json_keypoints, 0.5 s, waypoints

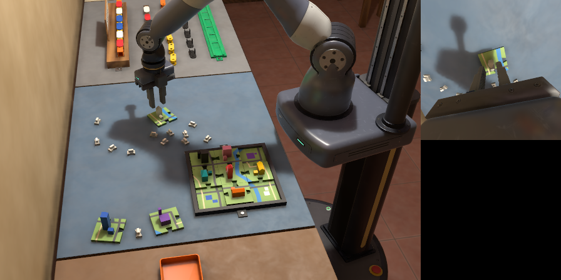R 476 -265 912, 0 0 -100, -97 -26 0, 27. Base. Camera 753 916 1768, -27 -71 -64, -93 36 -1
{"arm": {"points": [475.5, -264.8, 1031.6, 498.1, -258.5, 911.6, 453.0, -270.7, 911.6]}, "base": [0.0, 0.0, 0.000]}

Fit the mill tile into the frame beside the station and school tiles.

{"arm": {"points": [475.5, -264.0, 994.1, 498.1, -257.6, 874.2, 453.0, -269.8, 874.1]}, "base": [0.7, 0.1, 0.001]}
